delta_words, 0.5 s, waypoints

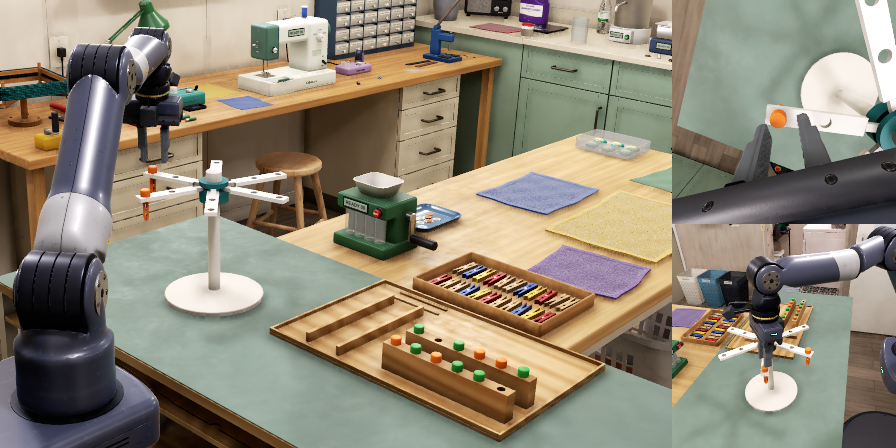R -340 592 1947, 0 100 9, 100 0 -3, 30. Base. Camera 869, 1 35 94, 100 -4 0

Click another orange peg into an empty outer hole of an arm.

R right 150 up 31 near 102 tipaway 2 cw 16 tipright 4 B500500500
